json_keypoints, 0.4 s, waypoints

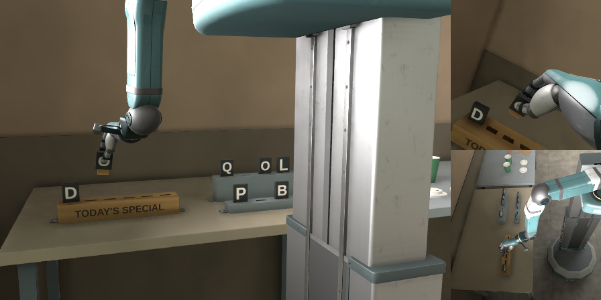R 269 -594 970, 35 -45 -82, -1 -88 47, 5, tips 15 36 124, 21 57 124, 4 56 125. Base. Camera 299 585 1153, -29 -95 -14, -96 30 0
{"arm": {"points": [227.3, -540.2, 1068.9, 269.1, -583.0, 964.1, 268.7, -605.2, 976.1], "thumb": [14.9, 35.9, 124.0], "index": [21.3, 56.5, 124.4], "middle": [4.0, 55.8, 124.6]}, "base": [0.0, 0.0, 0.000]}

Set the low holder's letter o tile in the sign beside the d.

{"arm": {"points": [230.4, -541.6, 1068.2, 273.1, -585.6, 964.5, 273.0, -603.3, 973.9], "thumb": [15.3, 49.9, 119.1], "index": [20.2, 49.6, 121.8], "middle": [4.4, 50.5, 122.1]}, "base": [5.4, 0.0, 0.000]}
